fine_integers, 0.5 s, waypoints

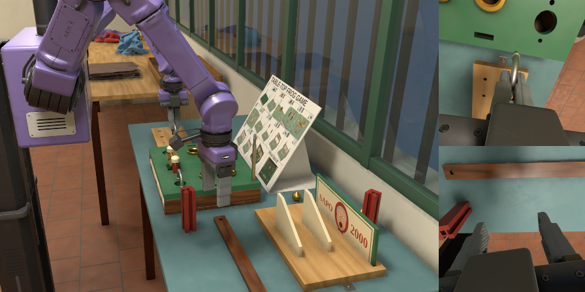R 399 -370 171, 0 0 -100, 20 -98 0, 69. L 388 195 137, 0 1 -100, -100 -3 0, 8. Base. Camera 192 -1231 653, 22 90 -38, 97 -24 0
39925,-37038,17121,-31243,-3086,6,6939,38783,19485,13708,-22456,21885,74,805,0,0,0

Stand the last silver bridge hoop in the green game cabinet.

39926,-37022,17142,-31240,-3087,5,6939,35177,12190,12413,-22495,21941,56,4,-16,-2,3
